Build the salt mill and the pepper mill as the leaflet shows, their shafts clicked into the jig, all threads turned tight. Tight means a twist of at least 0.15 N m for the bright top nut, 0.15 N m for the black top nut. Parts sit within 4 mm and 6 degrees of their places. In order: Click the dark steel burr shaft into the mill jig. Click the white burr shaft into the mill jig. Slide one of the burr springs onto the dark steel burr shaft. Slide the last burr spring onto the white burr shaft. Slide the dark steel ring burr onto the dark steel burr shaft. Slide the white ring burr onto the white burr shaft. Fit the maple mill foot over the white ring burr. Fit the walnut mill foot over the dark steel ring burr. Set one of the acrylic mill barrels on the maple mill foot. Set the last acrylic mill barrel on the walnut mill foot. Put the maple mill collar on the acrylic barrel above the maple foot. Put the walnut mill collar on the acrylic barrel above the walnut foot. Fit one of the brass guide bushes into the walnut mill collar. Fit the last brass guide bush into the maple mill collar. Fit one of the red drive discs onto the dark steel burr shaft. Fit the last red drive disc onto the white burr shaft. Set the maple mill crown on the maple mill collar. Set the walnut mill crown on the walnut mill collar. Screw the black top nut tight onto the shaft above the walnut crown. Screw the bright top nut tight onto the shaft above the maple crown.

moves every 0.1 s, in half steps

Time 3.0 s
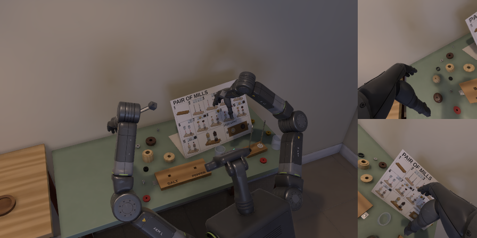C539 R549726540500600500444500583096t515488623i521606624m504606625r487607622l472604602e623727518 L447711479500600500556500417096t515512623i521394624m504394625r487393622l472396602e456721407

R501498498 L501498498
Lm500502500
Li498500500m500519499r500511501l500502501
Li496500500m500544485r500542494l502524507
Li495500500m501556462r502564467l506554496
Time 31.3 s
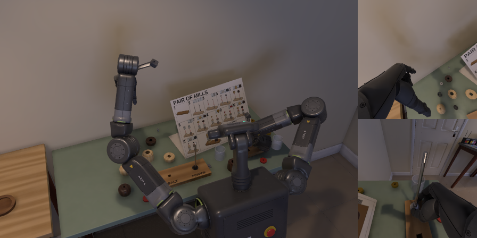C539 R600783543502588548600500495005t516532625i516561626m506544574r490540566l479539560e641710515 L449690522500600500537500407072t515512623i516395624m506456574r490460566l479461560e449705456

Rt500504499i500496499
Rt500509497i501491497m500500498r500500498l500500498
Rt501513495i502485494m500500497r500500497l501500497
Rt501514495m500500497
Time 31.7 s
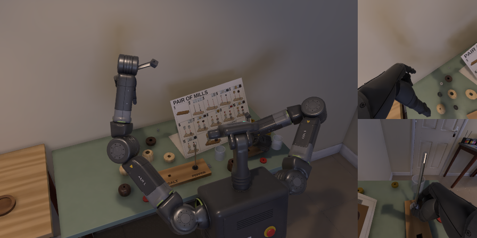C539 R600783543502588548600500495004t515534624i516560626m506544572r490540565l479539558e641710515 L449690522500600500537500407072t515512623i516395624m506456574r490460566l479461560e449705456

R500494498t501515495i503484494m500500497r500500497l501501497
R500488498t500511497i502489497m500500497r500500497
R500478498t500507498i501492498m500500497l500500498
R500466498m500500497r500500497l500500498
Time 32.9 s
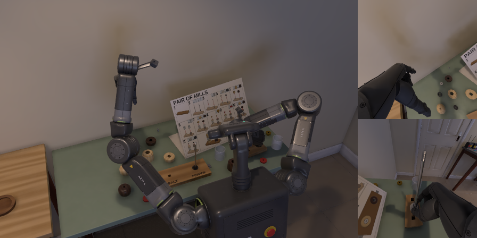C539 R584769535497588548600500505004t515534625i515560626m506545563r490542557l478542552e630699513 L449690522500600500537500407072t515512623i516395624m506456574r490460566l479461560e449705456

R392490437500476500500e388464501
R392492433500474500500r500501499e389470497
R393496431500472502500e389480494
R397500432500470502500e392484488
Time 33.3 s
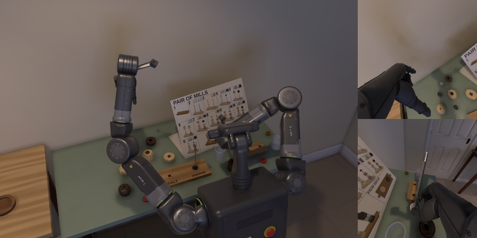C539 R563767523490588547598499522004t515534624i516560626m506545563r490543556l478542551e608693513 L449690522500600500537500407072t515512623i516395624m506456574r490460566l479461560e449705456

R399504432500468502500e395490483
R399506430500466500500e396494479
R401508431498464500500e401502475
R401510433498462500500e407504473
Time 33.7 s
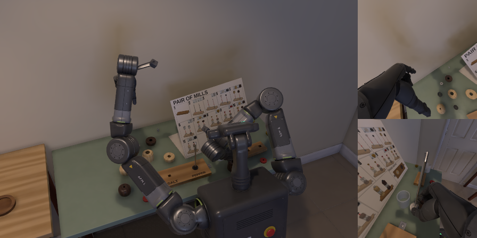C539 R543769510480588544591499542004t515534624i516560626m506545563r490543556l478542551e588691509 L449690522500600500537500407072t515512623i516395624m506456574r490460566l479461560e449705456

R404510437500460502500e417510476
R407512442500458502500t501513496i502486495e421538497
R410512449500456502500t501514495i502485494e430562517
R415514456500456500500t501515495i502484494e438560515
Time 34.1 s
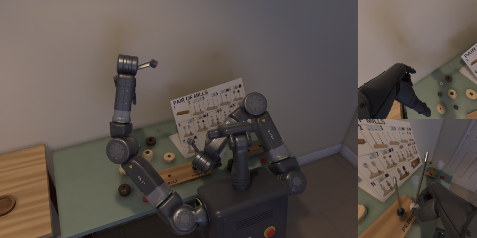C539 R524771498469588537576499565004t515534624i516560626m506545563r490543556l478542551e572697507 L449690522500600500537500407072t515512623i516395624m506456574r490460566l479461560e449705456

R417510464500456502500
R422508471500458502500
R426506480500456502500
R429504489502456500500e484530511
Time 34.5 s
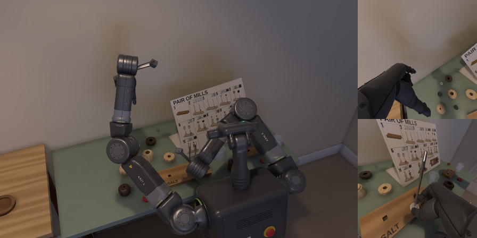C539 R508774492460588526555500583004t515534624i516560626m506545563r490543556l478542551e564703506 L449690522500600500537500407072t515512623i516395624m506456574r490460566l479461560e449705456

R431500499500456500500e490540521
R434500506500458502500e498538524
R436496515500458502500e510538532
R442498518502458502500e513546537
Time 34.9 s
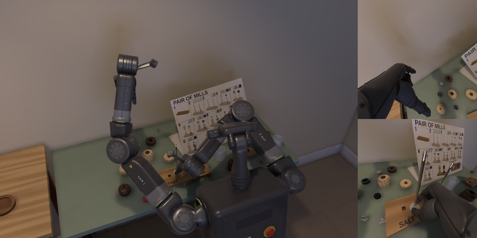C539 R495774492455588514529500596004t515534624i516560626m506545563r490543556l478542551e564709510 L449690522500600500537500407072t515512623i516395624m506456574r490460566l479461560e449705456

R452504517500466500500e509556538
R467514514500476502500e505550527
R482520507500488502500e501538518
R493518503e498530512
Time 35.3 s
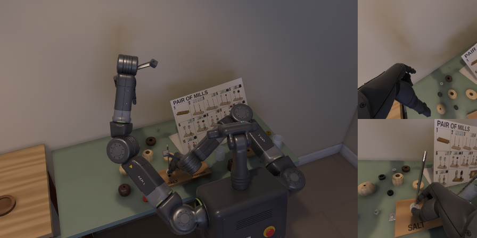C539 R487776495453588506512500599004t515534624i516560626m506545563r490543556l478542551e565718516 L449690522500600500537500407072t515512623i516395624m506456574r490460566l479461560e449705456

R500512498e496530509
R502506498e498528510
Re499520506
R504500501500500500500
